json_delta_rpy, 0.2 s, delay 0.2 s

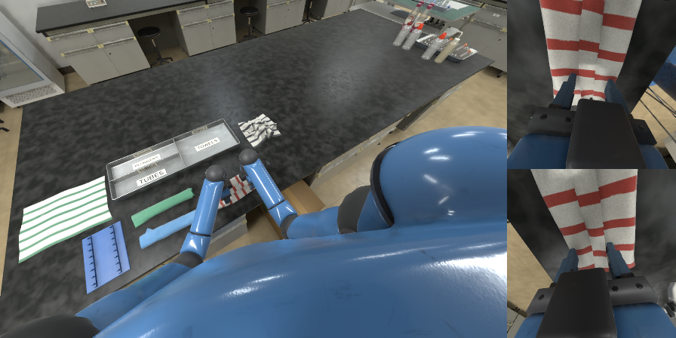R 467 -147 801, 1 0 -100, 99 16 1, 56. L 441 -7 801, 1 -1 -100, -99 -16 -1, 56. Base. Head -21 59. Camera 94 -25 1590, 48 -19 -86, -36 -93 0

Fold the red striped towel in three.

{"right": {"position": {"x": -3.1, "y": -0.6, "z": 0.9}}, "left": {"position": {"x": -2.8, "y": -0.7, "z": 0.8}}}
